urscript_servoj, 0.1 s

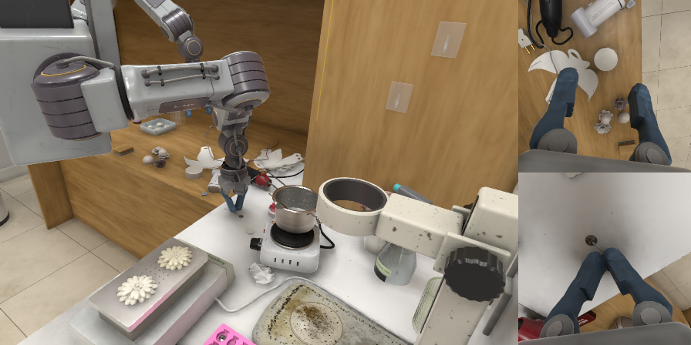R joints 97 7 53 96 57 -3 85, 353 -88 27, 2 -7 -100, -100 -4 -1, 0. L joints 152 25 20 125 22 -28 -87, 340 179 209, 3 -21 -98, -99 -13 0, 50. Torso joints 454. Base. Camera 66 -769 530, 41 78 -47, 90 -44 5
servoj([1.6984, 0.1213, 0.9232, 1.6669, 0.9994, -0.0491, 1.4817]) # right
rq_move(255) # right
servoj([2.6463, 0.4314, 0.3537, 2.1815, 0.3774, -0.4888, -1.5159]) # left
rq_move(78) # left
set_torso([0.454])
set_base([0.000, 0.000, 0.0000])

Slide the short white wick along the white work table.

servoj([1.7366, 0.0319, 0.8791, 1.6703, 1.0509, -0.0494, 1.3846]) # right
